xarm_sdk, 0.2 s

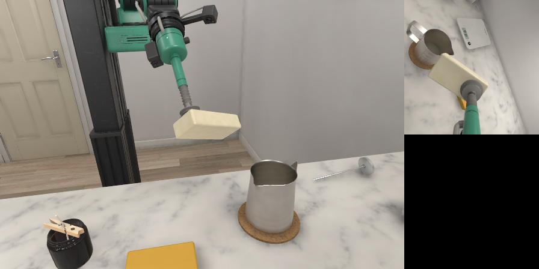R 170 -597 219, 13 -71 -69, -28 -69 67, 0. Camera 132 -969 360, 13 90 -42, 99 -16 -3
arm.set_servo_cartesian([170.2, -597.2, 219.3, 135.9, -16.9, -6.4])
arm.set_gripper_position(0)

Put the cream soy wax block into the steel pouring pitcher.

arm.set_servo_cartesian([186.8, -601.3, 227.2, 130.8, -12.6, 1.4])
